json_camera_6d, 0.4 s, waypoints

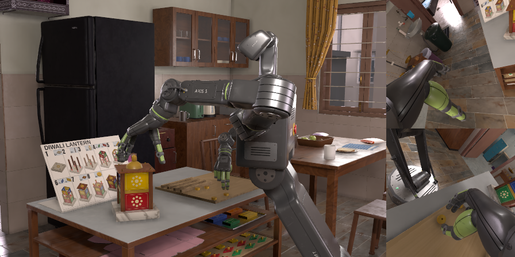R 153 264 2055, 0 99 12, -19 12 -97, 37, tips 15 21 124, 24 73 125, 6 73 125, -10 40 66, -22 39 59. L -145 87 1284, -1 99 13, 95 5 -31, 96, tips 15 12 123, 21 -106 124, 4 -106 125, -13 -107 122, -28 -104 102. Base. Camera 574, 1 -99 -12
{"right": {"position": [0.153, 0.264, 2.055], "rotation": [0.982, 0.024, -0.187, -0.188, 0.121, -0.975], "gripper": 0.037, "thumb": [0.015, 0.021, 0.124], "index": [0.024, 0.073, 0.125], "middle": [0.006, 0.073, 0.125], "ring": [-0.010, 0.040, 0.066], "little": [-0.022, 0.039, 0.059]}, "left": {"position": [-0.145, 0.087, 1.284], "rotation": [0.312, -0.118, 0.943, 0.950, 0.052, -0.308], "gripper": 0.096, "thumb": [0.015, 0.012, 0.123], "index": [0.021, -0.106, 0.124], "middle": [0.004, -0.106, 0.125], "ring": [-0.013, -0.107, 0.122], "little": [-0.028, -0.104, 0.102]}, "base": [0.000, 0.000, 0.000]}

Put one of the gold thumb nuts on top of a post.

{"right": {"position": [0.153, 0.299, 2.060], "rotation": [0.982, 0.023, -0.187, -0.189, 0.120, -0.975], "gripper": 0.037, "thumb": [0.015, 0.021, 0.124], "index": [0.024, 0.073, 0.125], "middle": [0.006, 0.073, 0.125], "ring": [-0.010, 0.040, 0.066], "little": [-0.021, 0.039, 0.059]}, "left": {"position": [-0.145, 0.087, 1.285], "rotation": [0.312, -0.118, 0.943, 0.950, 0.052, -0.308], "gripper": 0.096, "thumb": [0.015, 0.012, 0.123], "index": [0.021, -0.106, 0.124], "middle": [0.004, -0.106, 0.125], "ring": [-0.013, -0.107, 0.122], "little": [-0.028, -0.104, 0.102]}, "base": [0.000, 0.000, 0.000]}
